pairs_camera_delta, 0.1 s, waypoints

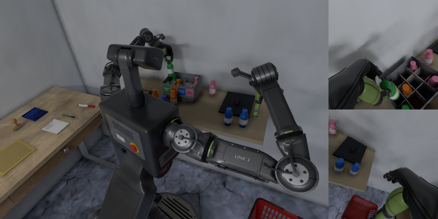R 386 -11 834, 11 79 61, 66 -51 55, 96, tips 15 -12 123, 21 106 124, 4 106 125, -13 107 122, -28 104 102. L 34 -306 1325, 30 84 45, -64 52 -56, 11, tips 16 -28 124, 16 -62 125, 6 -45 63, -10 -43 56, -22 -42 51. Base. Camera 797, -10 -79 -60

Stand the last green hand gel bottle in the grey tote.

R: position x=+0 y=+0 z=+0 rotation rx=-0.5 ry=+0.1 rz=+0.3 thumb thumb_x=+0 thumb_y=+0 thumb_z=+0 | L: position x=+2 y=+19 z=+14 rotation rx=-0.3 ry=+0.4 rz=+0.2 grip=-11 thumb thumb_x=+1 thumb_y=-16 thumb_z=-4 index index_x=+2 index_y=+16 index_z=-6 middle middle_x=+0 middle_y=+0 middle_z=+0 ring ring_x=+0 ring_y=+0 ring_z=+0 little little_x=+1 little_y=+1 little_z=+0 | base forward=+0 left=+0 turn_left=+0.0
